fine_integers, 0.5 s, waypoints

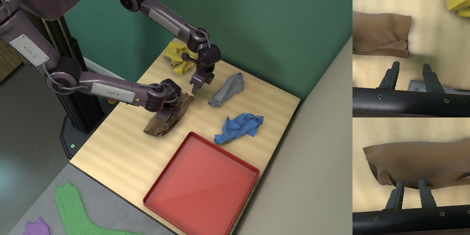R 474 -3 848, -1 0 -100, 0 100 0, 27. L 500 176 876, -11 -6 -99, -1 100 -6, 42. Base. Camera 799 -510 1957, -24 42 -88, 85 53 2
47367,-345,84779,0,-31360,75,2670,50005,17564,87607,35,-30300,971,4237,0,0,0

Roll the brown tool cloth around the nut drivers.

47261,-80,84267,-7,-31389,58,2670,49823,17731,87669,33,-30300,968,3937,-11,-7,1
